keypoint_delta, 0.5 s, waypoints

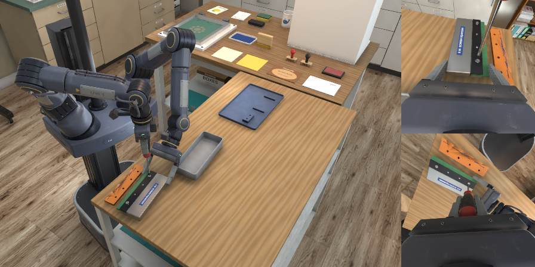R -187 812 847, -1 100 -1, -11 1 99, 29. L -162 973 854, -37 58 -73, -90 0 45, 96. Camera 996, 0 66 75, 100 -1 0

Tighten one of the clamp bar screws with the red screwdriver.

R498500500519499543491499456 L500500500508500496492500504
